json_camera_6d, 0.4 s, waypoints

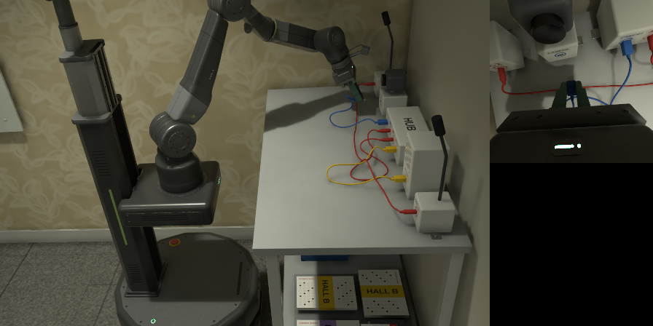R 386 -226 1675, 50 76 41, -20 56 -81, 17. Base. Camera 843, -9 -83 -55
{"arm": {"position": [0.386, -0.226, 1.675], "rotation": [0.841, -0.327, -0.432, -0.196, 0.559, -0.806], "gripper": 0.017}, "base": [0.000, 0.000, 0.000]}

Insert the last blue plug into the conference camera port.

{"arm": {"position": [0.405, -0.221, 1.693], "rotation": [0.854, -0.384, -0.352, -0.085, 0.563, -0.822], "gripper": 0.008}, "base": [0.000, 0.000, 0.000]}
